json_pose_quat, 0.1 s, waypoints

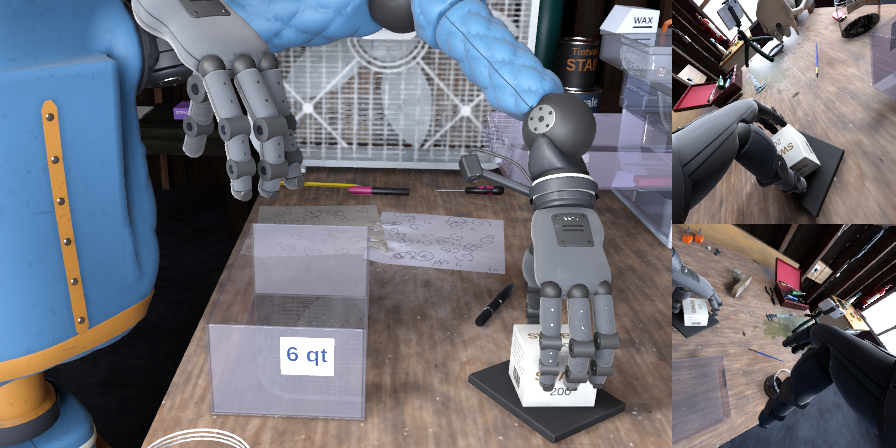R 491 68 273, 0 0 -100, 100 0 0, 96, tips 17 -13 122, 29 106 124, 6 107 125, -18 107 121. L 630 331 60, 0 0 -100, -74 68 0, 82, tips 16 3 124, 28 -96 125, 6 -96 125, -17 -96 122. Camera 964 -249 437, -69 62 -36, 67 75 1
{"right": {"position": [0.491, 0.068, 0.273], "rotation": [0.000, 0.707, 0.707, -0.002], "gripper": 0.096, "thumb": [0.017, -0.013, 0.122], "index": [0.029, 0.106, 0.124], "middle": [0.006, 0.107, 0.125], "ring": [-0.018, 0.107, 0.121]}, "left": {"position": [0.630, 0.331, 0.060], "rotation": [0.000, -0.403, 0.915, -0.001], "gripper": 0.082, "thumb": [0.016, 0.003, 0.124], "index": [0.028, -0.096, 0.125], "middle": [0.006, -0.096, 0.125], "ring": [-0.017, -0.096, 0.122]}}

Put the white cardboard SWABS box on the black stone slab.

{"right": {"position": [0.490, 0.068, 0.273], "rotation": [0.000, 0.707, 0.707, -0.001]}, "left": {"position": [0.628, 0.334, 0.098], "rotation": [0.000, -0.402, 0.915, 0.000], "gripper": 0.096, "thumb": [0.017, 0.013, 0.122], "index": [0.029, -0.105, 0.124], "middle": [0.006, -0.108, 0.125], "ring": [-0.018, -0.105, 0.121]}}
